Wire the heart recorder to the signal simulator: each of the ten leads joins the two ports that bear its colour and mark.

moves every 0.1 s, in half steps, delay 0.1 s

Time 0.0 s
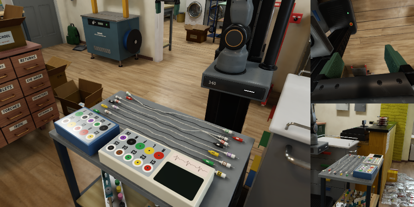C532 R517545549499600500413499549094e589483506

hold
B505500496
B519500487
B534499475
B544499467
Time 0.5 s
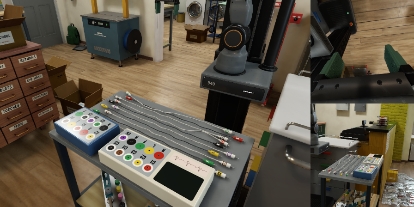C532 R516545548499600500413499550094e587483503

R499500498 B545499467
B536499474
B520499484
hold
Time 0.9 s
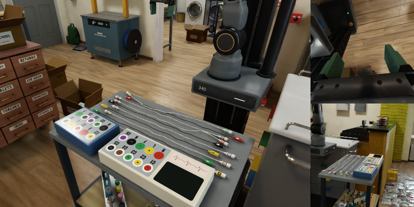C532 R509545539499600500419499559094e577483490

hold
hold
hold
hold
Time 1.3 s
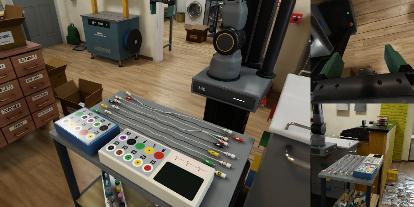C532 R509545540499600500419499559094e576483489

R500500500
hold
hold
hold
R480500465500494500460
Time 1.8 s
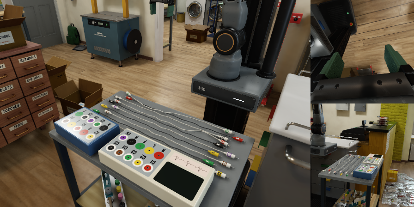C532 R509545539499600500419499559094e576483489

R459502431502488499460
R447508413503478498460
R444518412503470498500
R445530414502464499460
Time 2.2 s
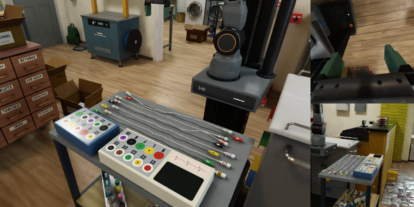C532 R502546527500600502414499551089e575483487

R445540414502462499460
R447550417502462499460
R448556422503462500467
R449560423503462500500
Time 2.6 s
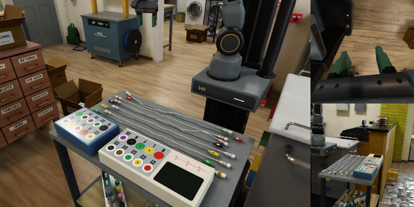C532 R490554509501600504403500526053e569484487

R451562422503462500500
R451562422503462500500
R449562423504462502500
R449562423504464502500
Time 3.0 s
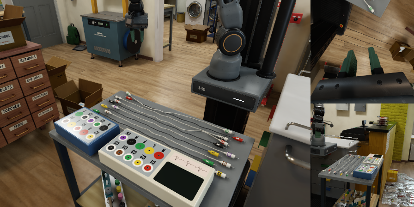C532 R480567492500600507400500498029e559487484

R451562422503464500500
R451562422503462500500
R451562422504462502500
R451562422504462502500
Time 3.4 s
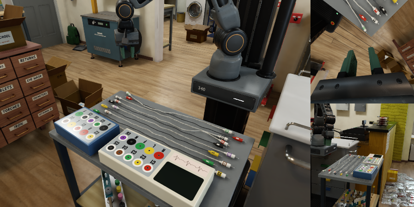C532 R469580475497600509404500471029e546492479

R451564422504462502500
R451564422502462503500
R452564421502464503500
R453566423502464503500
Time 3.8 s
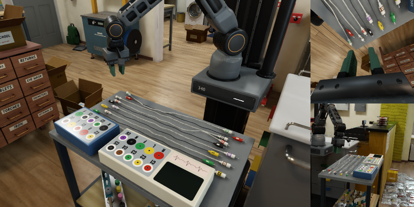C532 R459594459493599511416501446029e533502471

R455568424502462503500
R457572428502464503500
R460576433501468504500
R469578449501476504500
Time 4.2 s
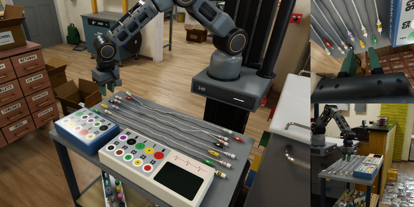C532 R449608442489599511434501425029e523515461

R480572468500484503500
R490546485
R495516496501496502500
hold
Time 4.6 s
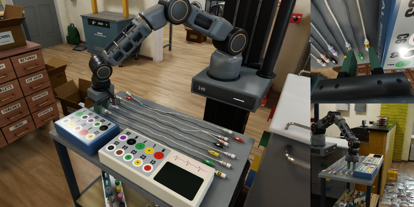C532 R445623434486599510444500417029e518527456

R500500500500500500500
hold
R500500500500500500490
hold
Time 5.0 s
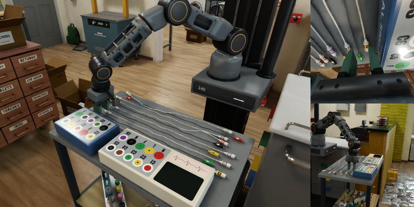C532 R445623434486598510444500417029e518527456

R500500500
hold
hold
R497504500
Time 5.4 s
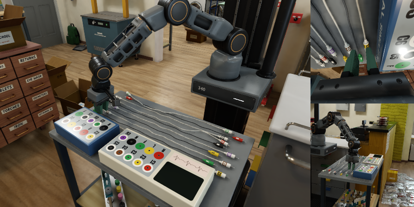C532 R445623434486598510444500417019e518527456

R496508498
R496512498
R498512497
R498510497
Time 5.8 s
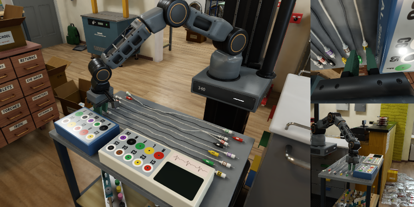C532 R444624434486598510444501417019e517529456

R495508496498500501500
R495510496
R496512498
R498510497
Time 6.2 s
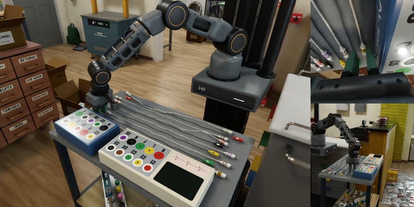C532 R443627433485598510444500417019e516531456

R499506498
R500506500
R500508500
R500508500
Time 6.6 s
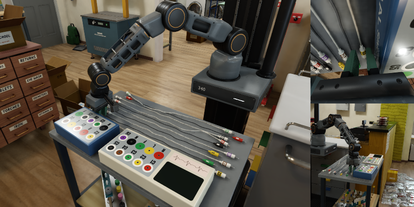C532 R443628433485598510444500417019e516532455

R500508500
R500508500
R500508500
R500508500
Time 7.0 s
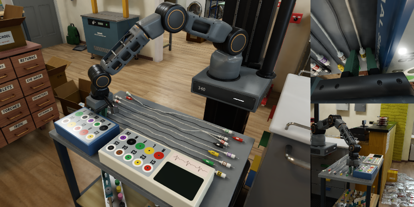C532 R443630433485598510444500417019e515534455

R500508500
R500508500
R500500500
hold
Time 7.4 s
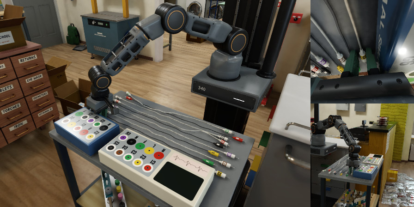C532 R443631433485598509444499417019e515534455

hold
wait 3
R500498500
R500496500
hold
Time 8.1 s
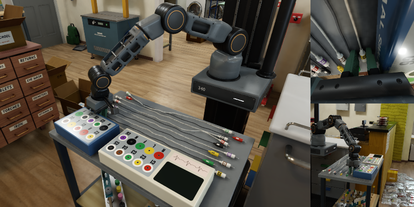C532 R443631433485598510444500417019e515534455

hold
hold
R500500500500500500490
hold
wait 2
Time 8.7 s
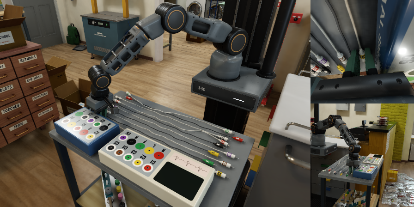C532 R443631433485598510444500417012e515534455

R500500500500500500497
hold
R501492502500498500497
R503482508500492500500
R505482511500482500500
R506492508500470500500
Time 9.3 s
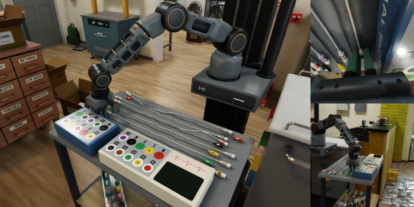C532 R443629433485598509446500416011e516532456

R503506505500466500500
R502516503499470498500
R501516502499478498500
hold
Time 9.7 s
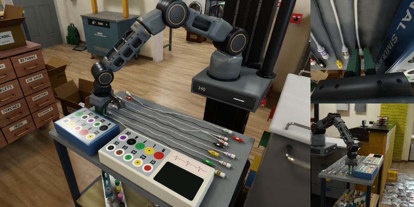C532 R444629435484598505466500406011e516530457

hold
hold
R500502500
R500502500500500500510
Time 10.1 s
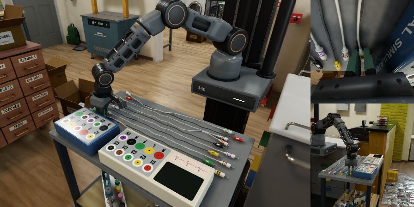C532 R444630435484599505471500404011e516530457

hold
hold
hold
hold
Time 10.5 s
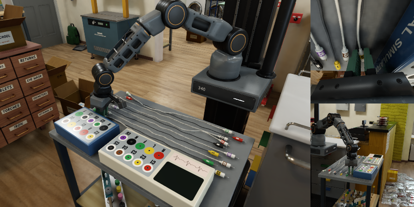C532 R444630435484599505471500404012e516531457

hold
R500498500
R500488500
R500478500502500503500
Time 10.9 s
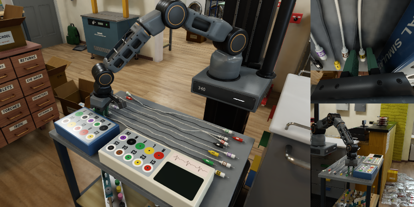C532 R444630435484599505471500404021e516530457

R498480501506500515500
R497486502509500528500
R497492502511500534500
R497492502510500535500
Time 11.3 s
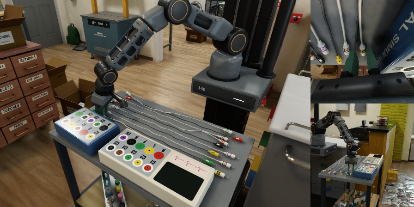C532 R444627435473596509471500404021e518526456

R498494501508500533500
R498494501510500532500
R498494501511500534500
R497494500511500534500
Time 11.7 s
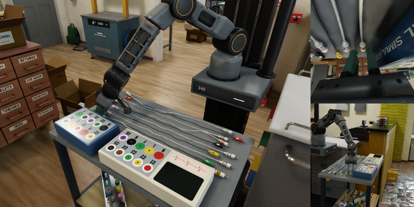C532 R444625435451586515471500404021e522522454

R497494500510500535500
R499494498510500535500
R500494500510500535500
R500496500510500535500
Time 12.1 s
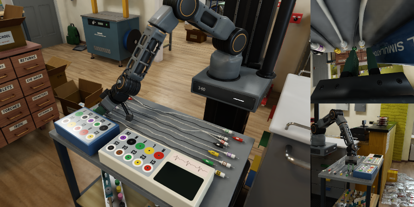C532 R444624436432570521471500404021e523522450

R499496498510500535500
R499496498509500530500
R500496500505500518500
hold
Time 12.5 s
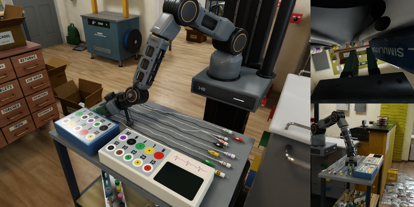C532 R444623435417549525471500404021e523527446

R500500500
hold
R500502500500502500500
R503504500500510500500
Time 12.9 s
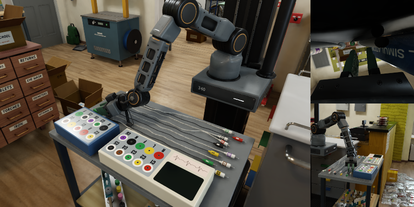C532 R444623435416547526470500404021e523527446

R503508500500516500500
R503516500500512500500
R501522502
R500518500
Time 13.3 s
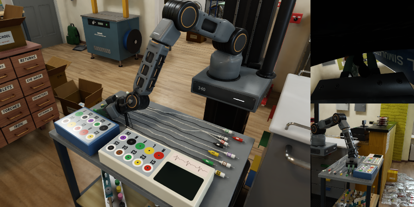C532 R444626436418547533463500407021e523530444

R500512500
hold
R500506500
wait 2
R500502500
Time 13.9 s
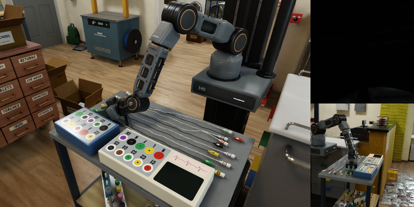C532 R444628436418546533463500407021e522532443

R500498500
R500498500
hold
hold
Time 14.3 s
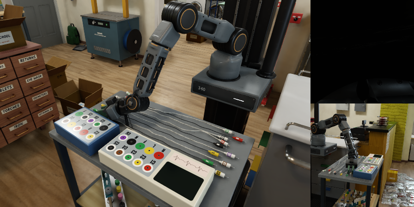C532 R444627436418547533463500407021e522531443

R500500500500500500488
hold
hold
hold
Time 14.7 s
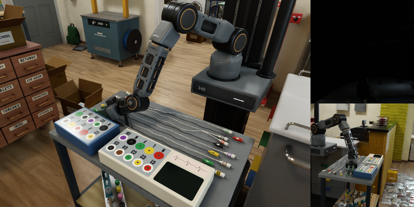C532 R444627436418547533463500407021e522531443

hold
hold
R500488500497500492500
R497468500492500481497
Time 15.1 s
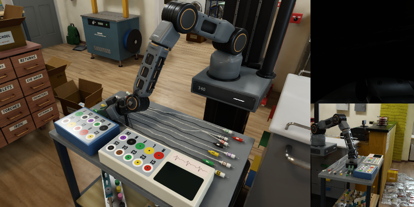C532 R444627436418547533463500407011e522531443

R497452500488502472500
R498452497487502468500
R498456490486504466500
R496458483487508468500
